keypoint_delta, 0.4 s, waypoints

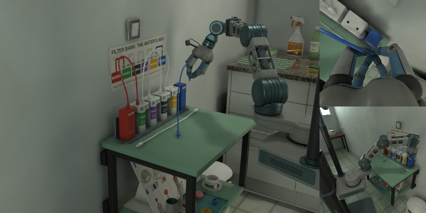R 165 529 1929, -44 90 2, 61 28 74, 7, tips 0 -16 155, 18 0 156, 0 9 156, -8 0 156. Camera 719, 0 34 94, 100 -1 0

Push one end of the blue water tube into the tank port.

R494503501500500503492496493t500516491i473500483m500475482r525500482
